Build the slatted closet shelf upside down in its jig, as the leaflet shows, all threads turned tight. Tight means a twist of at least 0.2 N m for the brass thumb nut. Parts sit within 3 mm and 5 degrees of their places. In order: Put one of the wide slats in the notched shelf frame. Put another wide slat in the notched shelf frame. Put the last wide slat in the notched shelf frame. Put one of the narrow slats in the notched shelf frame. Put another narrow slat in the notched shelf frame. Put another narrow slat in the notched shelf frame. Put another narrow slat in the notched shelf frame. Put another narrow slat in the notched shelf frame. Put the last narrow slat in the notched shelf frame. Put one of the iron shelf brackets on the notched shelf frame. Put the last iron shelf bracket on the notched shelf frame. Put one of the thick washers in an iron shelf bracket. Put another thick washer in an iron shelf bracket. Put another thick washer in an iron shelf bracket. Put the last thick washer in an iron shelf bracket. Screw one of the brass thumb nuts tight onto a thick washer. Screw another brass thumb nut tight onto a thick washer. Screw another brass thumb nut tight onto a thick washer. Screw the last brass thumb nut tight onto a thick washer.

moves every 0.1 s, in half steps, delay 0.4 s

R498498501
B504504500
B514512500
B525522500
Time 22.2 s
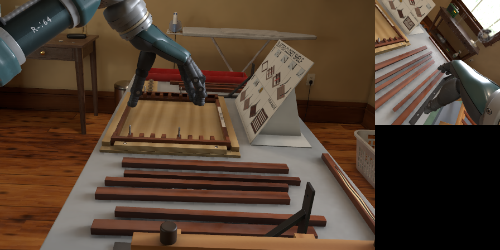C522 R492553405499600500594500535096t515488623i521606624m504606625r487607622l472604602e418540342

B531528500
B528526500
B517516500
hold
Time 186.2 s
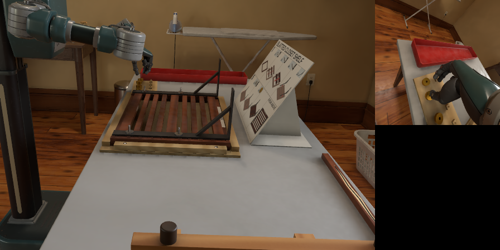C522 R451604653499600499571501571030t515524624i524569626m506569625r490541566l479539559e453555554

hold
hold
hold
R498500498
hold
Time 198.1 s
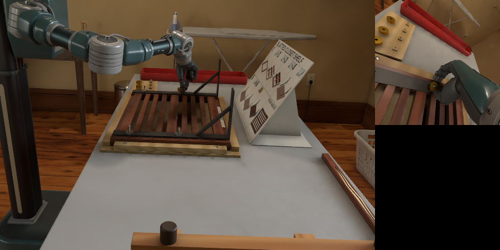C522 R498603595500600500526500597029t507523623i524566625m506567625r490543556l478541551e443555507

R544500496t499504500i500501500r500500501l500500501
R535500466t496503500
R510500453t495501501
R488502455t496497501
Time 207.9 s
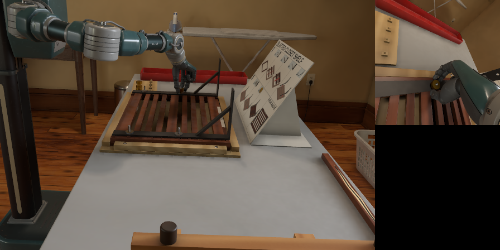C522 R498603592500600500549500587027t514526624i524567625m506568626r490540566l478539559e442544503

R496500502500502500500t501505500i499496500m500494500
R496500502500506500500
R496500502500516500500t500505500i500496500m500494499
R496500500500540502500t500504499i500499500m500497499e496520496
R496500500498566502500t502514495i499494498m500492496r500500498l501500498e496540500
R496500500498586500500t504524491i498489496m499487494r500500497
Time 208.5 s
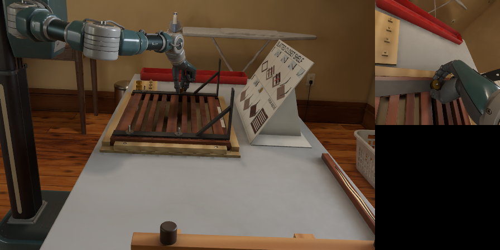C522 R498603592500600500551500586021t515529624i524565625m506564626r490540566l478539559e442544503

R496500502498592498500t505526490i498487496m499484493l501500497
R498498502500594498500r500500497
R500500498500594500500t508524491i498491497m499482492r500500497l500500498
R500500496498582500500l500500498
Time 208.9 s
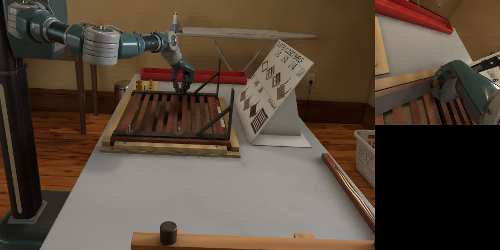C522 R497603592498600500580502560018t512532623i524563625m506565626r490540564l479539558e441549503

R500498498498564500500t511523491r500500497l500500498e523502548
R500498496498540500500t513523491l500501498
Rt516523491r499501497l500501498
R497498494
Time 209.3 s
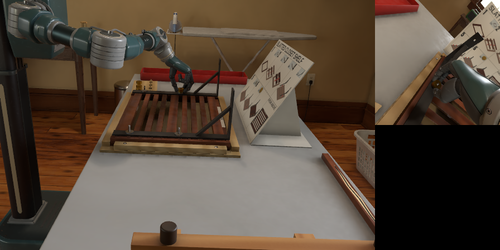C522 R497603593499600501600501504015t508533623i524560624m505565626r491540561l479540555e446552512

Rt517523491m500481491l500501498
hold
Rt518524491i497492497r500501499
hold
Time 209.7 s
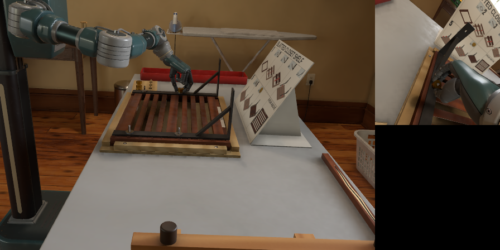C522 R497603594499600500599501488014t507534622i525560624m505565626r490541557l478541552e447552516

R497498494498514500500t519524490r500502499
R497498494498540500500
R498498496498558500500
R498498496500558500500t515524490i496489496
R497500494498542502500t507520491m500480490e511502535
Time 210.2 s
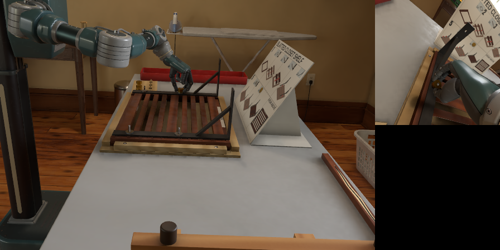C522 R497603593499600500599501488015t509533623i525560624m506565626r490541556l478541551e447552516

R491498493498522502500t492514494i498492497m500482493
Rt490507498
hold
Rt491506498i499491497m499484493
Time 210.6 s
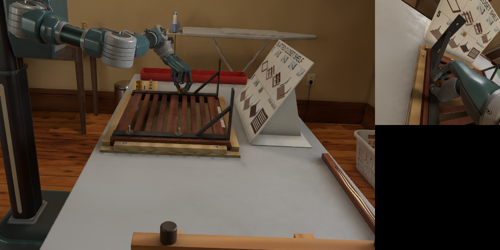C522 R498603594500600500591500459003t527543620i524558624m506565626r490543556l478541551e450554523

Rt491506498i499490497m499483493
hold
Rt493506497
Rt492501500i498494498m498487494r500500501l500500501
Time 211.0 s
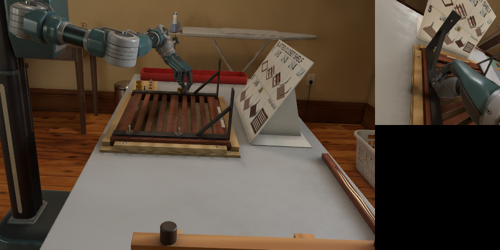C522 R499603593501600500587500451000t528552617i523558624m507562626r490543556l478541551e451553526

Rt492487505i499502500m498496497r500499504l501499503
Rt490475507i500509501m499505499r500498508l501498507
Rt489472507i501510501m499506499r500499505l500499504
Rt484469507i501509501m499506499
Rt481468506i500504500r500500502l500500502
R498510498500500502500t485480502i500501500m500501500l500500502
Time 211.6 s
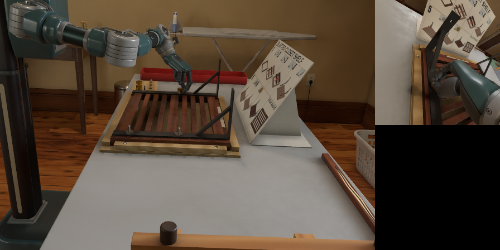C522 R499603593501600500587499450000t529551617i523559624m507563626r490542559l479541553e451553526

R502502502t498500500i500499500r500500502
R503486506t503508500m500499500r500500502l501500501
R505468508t505508500i500501500m500501500r500499501
R493456515500496500500i500501500m500501500r500499501
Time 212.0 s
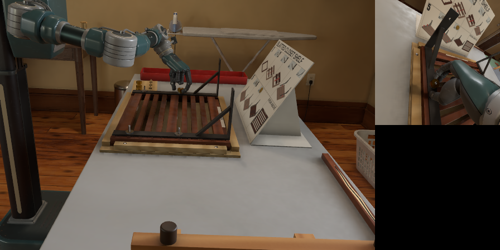C522 R497603592500600500587500450036t513518625i524569625m506569625r490541564l478540558e450553525

R472456525500490500500l500499501
R440468546500482500500
R416484564500474500500e508482521
R401504576498468500500e511474531
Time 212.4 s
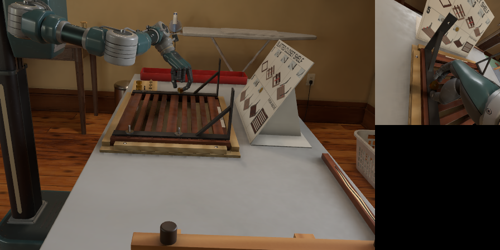C522 R498599593500600500587500450031t514523625i524569625m506569625r490541566l479540559e451552526

R397514580498466500500e510486543
R395524580500466502500e509506547
R397526578500468502500
R401530574500470500500
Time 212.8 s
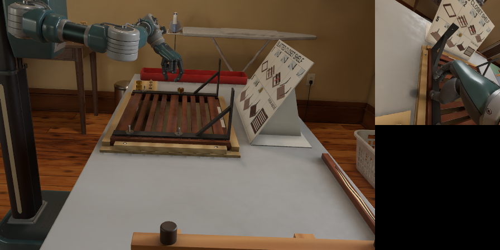C522 R483594604500600500594500466031t515524625i524569625m506570625r490540566l479539560e453548530

R406530571500470500500
R423532558500476502500
R448528539500484502500
R474518519500492500500
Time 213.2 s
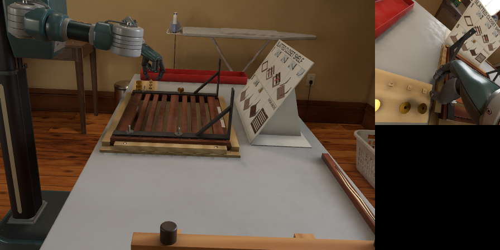C522 R463600620500600499599500487031t515524625i524569625m506570625r490540566l479539560e454550541

R489508507
hold
hold
hold
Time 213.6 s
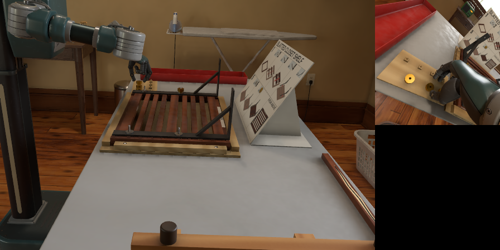C522 R451605628499600499600501500031t515524625i524569625m506570625r490540566l479539560e454555550

R502514500e500500498
R502530498t500504500i500497500m500497500e499508492
R502536498t500507500i500495500m500495500e497514494
R500530498i500495500m500495500
R498518500t500506500i500494500m500495500
